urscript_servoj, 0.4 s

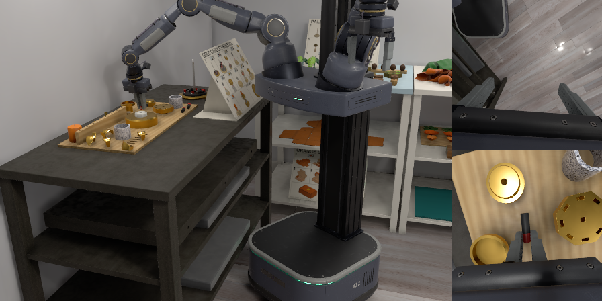R joints 29 60 -15 57 -16 59 -54, 478 -556 38, -19 -10 -98, -46 89 0, 13. L joints 25 -3 -5 103 -18 71 -31, 311 439 328, 0 0 -100, 9 100 0, 110. Torso joints 585. Base. Camera 1411 1241 581, -57 -74 -35, -79 61 -3
servoj([0.5141, 1.0414, -0.2696, 0.9908, -0.2852, 1.0336, -0.9484]) # right
rq_move(226) # right
servoj([0.4440, -0.0488, -0.0923, 1.7894, -0.3227, 1.2362, -0.5462]) # left
rq_move(0) # left
set_torso([0.585])
set_base([0.000, 0.000, 0.0000])

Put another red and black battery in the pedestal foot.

servoj([0.5248, 0.8439, -0.2919, 1.2121, -0.2969, 0.9921, -0.9620]) # right
rq_move(239) # right
set_base([0.000, 0.000, 0.0003])
